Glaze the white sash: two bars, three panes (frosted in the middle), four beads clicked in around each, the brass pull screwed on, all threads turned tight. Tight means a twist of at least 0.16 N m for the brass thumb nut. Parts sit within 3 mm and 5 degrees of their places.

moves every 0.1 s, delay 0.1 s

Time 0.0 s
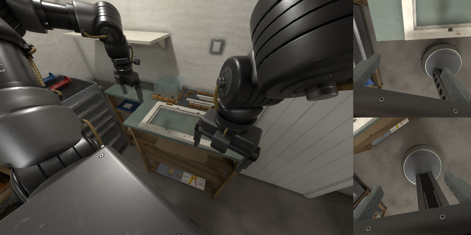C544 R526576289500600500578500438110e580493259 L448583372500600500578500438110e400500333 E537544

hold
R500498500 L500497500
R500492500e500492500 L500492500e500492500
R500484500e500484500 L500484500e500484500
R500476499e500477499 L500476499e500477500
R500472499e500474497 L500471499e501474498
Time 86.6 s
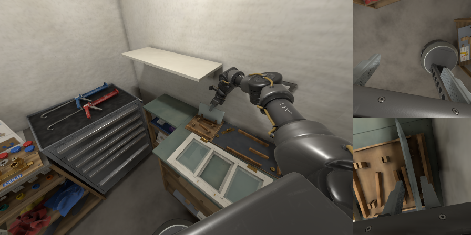C543 R567640420482597519563496578030e583556346 L350583262500600500594500533110e357500202 E479543

hold
hold
hold
R500500499500500500470
hold
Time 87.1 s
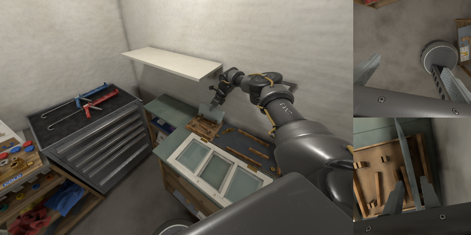C543 R568640420483597519563496578030e583556346 L351583262500600500594500533110e357500202 E479543

R500500500
hold
R500498500
R500490500
R500480499e505483498
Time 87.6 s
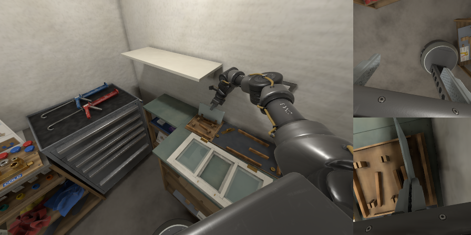C543 R568640420483597518563497578002e583556346 L351583262500600500594500533110e357500202 E479543

R499472499
R499470497
R499468492
R499469484
R498478467499499500500
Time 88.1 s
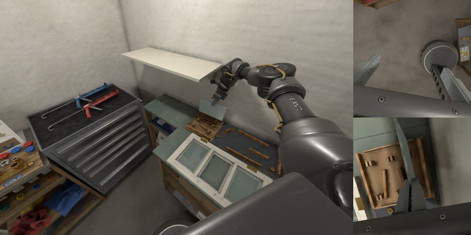C543 R567625417483597519563496578002e590546344 L351584262500600500594500533110e357501202 E479543

R498488449498499501500
R499494439
R498495435
R497496436498499501500
R496496439498499502500
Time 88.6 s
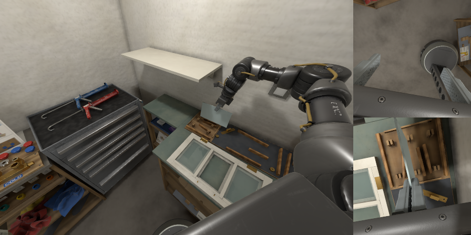C543 R565621392482597518562497578002e610544333 L350583262500600500594500533110e356501202 E479543

R497497450
R498498463
R499499480
R500500493
R500500499499500500500
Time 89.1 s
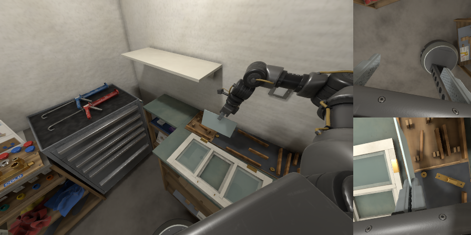C543 R564620374480597516562499579002e623546323 L350583263500600500594500533110e357501202 E479543

hold
hold
R500500500
B500500499
B500500491
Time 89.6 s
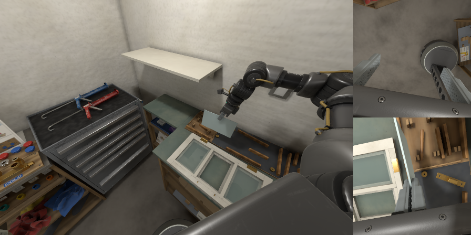C543 R564620373481597516562500579002e623546323 L351584262500600500594500533110e357501202 E479543

B500500475
R501500500 L501500501 B500500455
R503500500 L502499502 B500500442
R504500500 B500500437
B500500440
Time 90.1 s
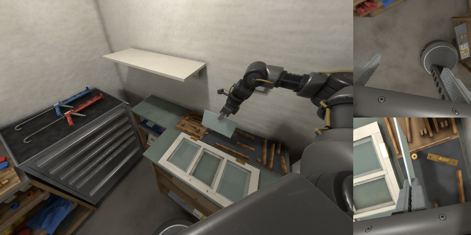C543 R565620373481597516562500579002e623546323 L351584263500600500594500533110e357501202 E479543

B500500449
B500500467
B500500486
R496499499 L498501497
L498501498
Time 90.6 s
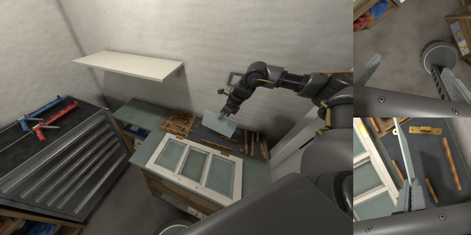C543 R564620373480597516562500579002e623546323 L351583263500600500594500533110e357501202 E479543

hold
hold
hold
R496502493499493501500
R490503484498484501500
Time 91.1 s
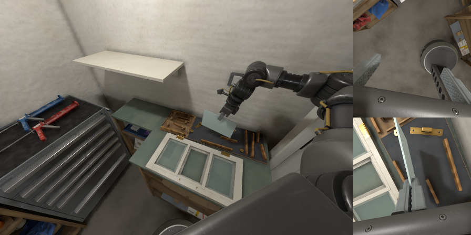C543 R564620373480597516562500579002e623546323 L350584262500600500594500533110e357501202 E479543

R483506473497474501500
R480507468497468501500
R478509464496464501500
R478509463495463501500
R479509462494463500500e483498514
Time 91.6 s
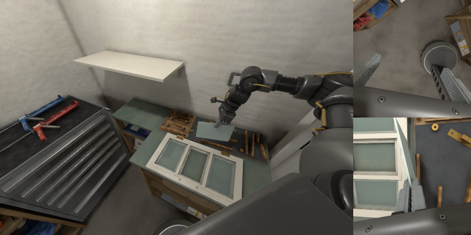C543 R554624357475597496510506599002e620547326 L350584262500600500594500533110e357501202 E479543

R480509462495462500500e480495515
R479509462495462499500
R480509462495462499500e469491520
R481508463495462498500e462490522
R482508464496463497500e460492522
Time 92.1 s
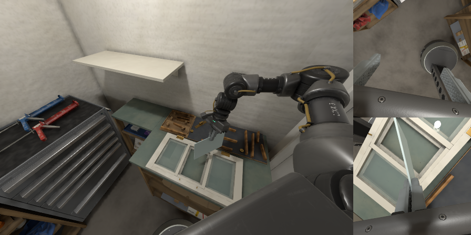C543 R544629341485596476453514587002e611546333 L350584262500600500594500533110e357501202 E479543

R482509465497464497500e453492521
R484509468497466497500e451489519
R487506475498472497500
R491504482498480498500
R495502490499489499500
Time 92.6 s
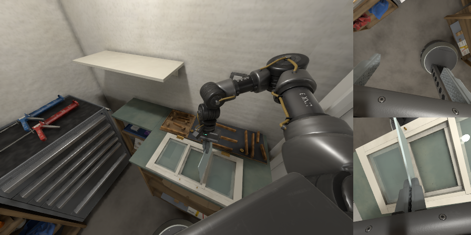C543 R536632326506595469415521548002e589540343 L351583263500600500594500533110e357501202 E479543

hold
hold
hold
hold
hold
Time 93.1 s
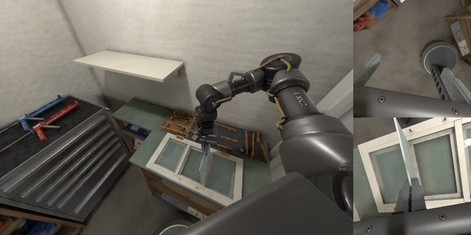C543 R535633324508595468412522542002e584541345 L350583262500600500594500533110e357501202 E479543

hold
R499500500
hold
hold
hold
R501504501498501501500
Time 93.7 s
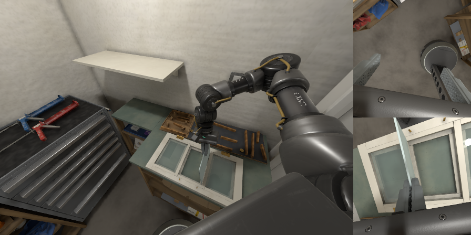C543 R535633324508595468412522542002e584541345 L350583262500600500594500533110e357501202 E479543

R502509502497501502500
R502511502497501502500
R502508501
R502505501
R503503501
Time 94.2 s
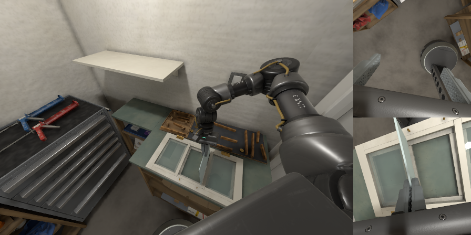C543 R536637325506594465412521543002e586544345 L350583262500600500594500533110e357501202 E479543

R501503500501500500500
R501504498503500499500
R500507497
R501508497502499499500
R500506498
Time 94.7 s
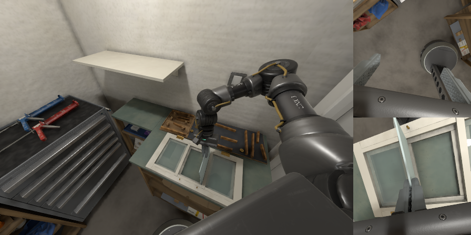C543 R536639324507594468412521543002e586545345 L350583262500600500594500533110e357501202 E479543

hold
hold
hold
R500500499500500500540
R500500499500500500540
R500500500500500500540
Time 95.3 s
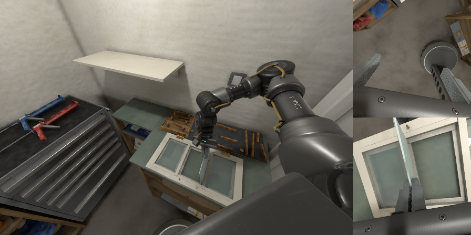C543 R536640324508595469412521543015e585546345 L350583262500600500594500533110e357501202 E479543

R501500500500500500540
R501500500500500500540
R500500500500500500540
R500500500500500500532
hold
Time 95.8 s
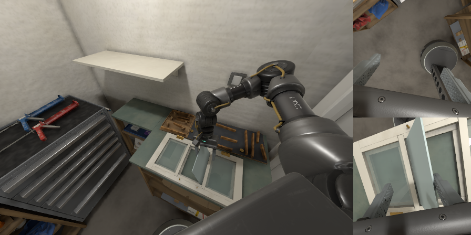C543 R536640324508595469412521543080e585546345 L350583262500600500594500533110e357501202 E479543

hold
hold
R497502501500500501500
R490505504
R484510506501500503500
R482515508502500504500
